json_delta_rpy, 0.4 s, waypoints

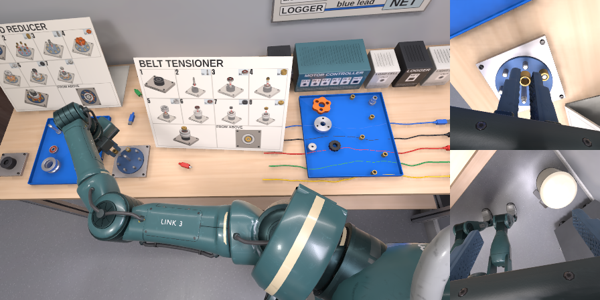R 388 -354 256, 0 0 -100, 0 -100 0, 110. L 34 781 67, 1 0 -100, 100 -8 1, 13. Base. Camera -14 255 790, 28 28 -92, 52 -85 -10

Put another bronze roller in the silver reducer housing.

{"right": {"position": {"x": -0.2, "y": -0.1, "z": -0.3}}, "left": {"position": {"x": 0.7, "y": 1.3, "z": -15.0}, "rotation": {"roll": 0.3, "pitch": 0.3, "yaw": 0.0}, "grip": 0.08}, "base": {"forward": -0.1, "left": 0.0, "turn_left": 0.0}}
